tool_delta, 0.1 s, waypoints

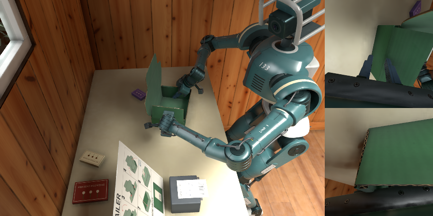R 55 997 1169, -51 83 23, -18 16 -97, 29. L 10 940 886, 2 73 68, 14 -67 72, 30. Base. Camera 1023, -1 69 73, 100 2 0

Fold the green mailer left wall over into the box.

R508500515502497501500 L500514505494504499526 B500500500
